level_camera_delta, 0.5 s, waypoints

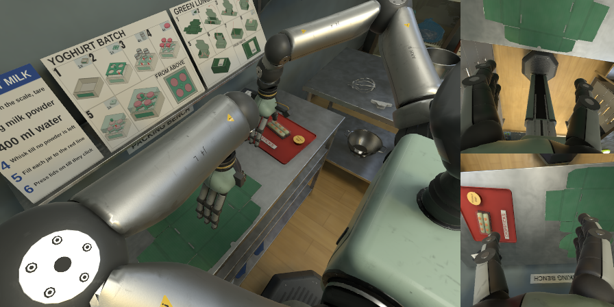R 98 606 642, -1 100 1, -64 0 -77, 126, tips 0 -75 145, 23 74 147, 0 74 147, -23 74 147. L -32 547 325, 0 100 0, 60 0 80, 126, tips 0 76 145, 23 -74 147, 0 -74 147, -23 -74 147. Base. Camera 886, -3 76 65, 100 4 0

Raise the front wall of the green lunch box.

R434574446515503514472t500516499i500482499m500482499r500482499 L449560508500407500473t500484500i500518500m500518500r500518500 B500500500
